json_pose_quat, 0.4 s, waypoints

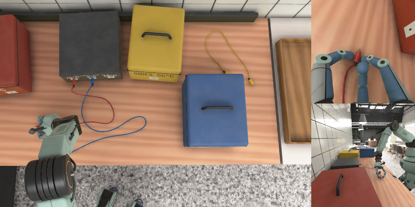R 330 458 13, -18 69 -70, 98 21 -4, 22, tips 0 -34 140, 2 1 143, 18 -11 96. Base. Camera 414 -34 1192, 17 6 -98, 41 -91 2
{"arm": {"position": [0.330, 0.458, 0.013], "rotation": [0.314, -0.583, -0.713, -0.230], "gripper": 0.022, "thumb": [0.000, -0.034, 0.140], "index": [0.002, 0.001, 0.143], "middle": [0.018, -0.011, 0.096]}, "base": [0.000, 0.000, 0.000]}

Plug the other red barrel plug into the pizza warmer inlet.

{"arm": {"position": [0.329, 0.457, 0.010], "rotation": [0.314, -0.583, -0.713, -0.231], "index": [0.003, 0.001, 0.143], "middle": [0.018, -0.011, 0.095]}}
